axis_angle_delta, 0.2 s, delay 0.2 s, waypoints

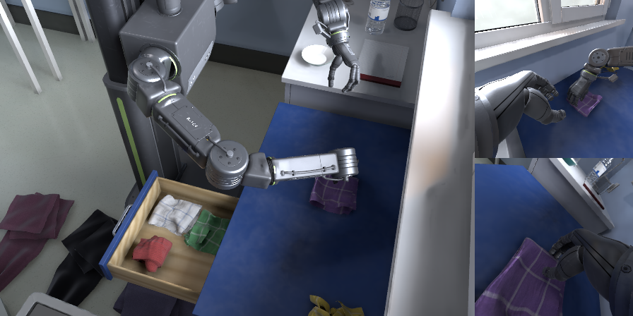R 585 -128 136, 0 0 -100, 3 100 0, 27, tips 13 20 105, 18 59 105, 3 59 105, -10 60 102, -23 61 92. L 532 28 334, -14 -56 -82, -95 31 -5, 29, tips 13 -18 105, 18 -60 105, 3 -60 105, -11 -60 102, -23 -62 92. Base. Camera 606 -992 1217, -23 60 -77, 95 32 -3

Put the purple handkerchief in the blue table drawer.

right position: 0.0 0.1 -0.4; gripper: 2.7; thumb: 0.0 0.0 -0.1; index: 0.0 0.0 0.0; middle: 0.0 -0.1 0.0; ring: 0.0 0.0 0.0; little: 0.0 0.0 0.0
left position: 0.0 -0.1 0.0; gripper: 3.1; thumb: 0.0 0.0 0.0; middle: 0.0 -0.1 0.0; little: 0.0 0.0 0.0
base: 0.0 0.0 0.0
